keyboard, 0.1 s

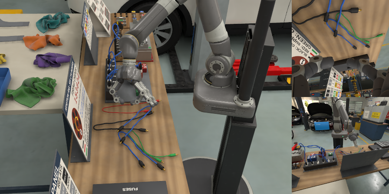R -52 984 1268, -2 88 -48, 96 -11 -25, 27, tips 0 -26 158, 30 125 157, 0 24 160, -30 125 157. Base. Camera 1171, 2 60 80, 100 -3 0

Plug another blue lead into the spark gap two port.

> a5 f17 s13 k1 e3 x1
